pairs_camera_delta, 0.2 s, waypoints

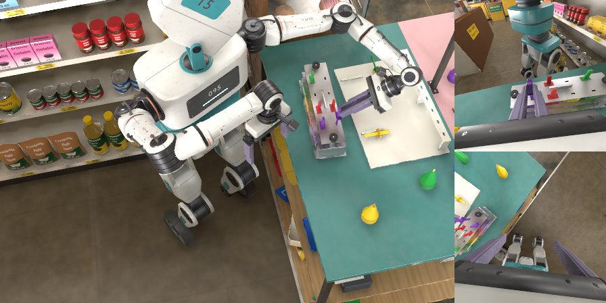R 120 -16 1579, 6 50 86, -76 58 -29, 128. L 404 -142 1845, -75 39 53, -9 -86 50, 15. Base. Camera 1728, -6 -50 -86

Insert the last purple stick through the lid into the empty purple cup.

R: position x=+0 y=+0 z=+0 | L: position x=+2 y=+20 z=+34 rotation rx=-0.2 ry=-0.2 rz=-0.4 grip=-5 | base forward=+0 left=+0 turn_left=+0.0
